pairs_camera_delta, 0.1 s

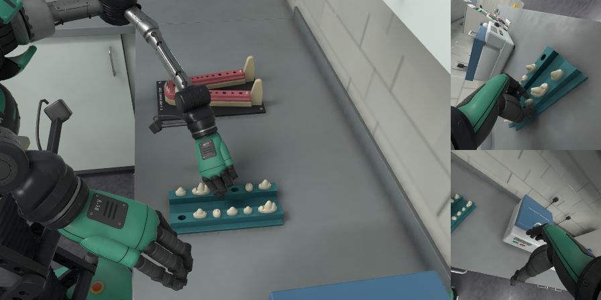R -113 139 530, -3 70 71, 100 5 -1, 96, tips 15 -12 123, 21 106 124, 4 106 125, -13 107 122, -28 104 102. L -11 89 977, 32 64 70, -12 -71 70, 11, tips 15 -28 124, 15 -65 125, 6 -43 74, -10 -40 66, -22 -39 59. Camera 800, 3 -70 -71

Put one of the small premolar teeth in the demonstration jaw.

R: position x=+0 y=+0 z=+0 rotation rx=+0.0 ry=+0.1 rz=+0.1 | L: position x=+0 y=+0 z=+0 grip=-6 thumb thumb_x=-1 thumb_y=-5 thumb_z=+0 index index_x=+0 index_y=+4 index_z=+0 middle middle_x=+0 middle_y=+0 middle_z=+0 ring ring_x=+0 ring_y=+0 ring_z=+0 little little_x=+1 little_y=+0 little_z=-1
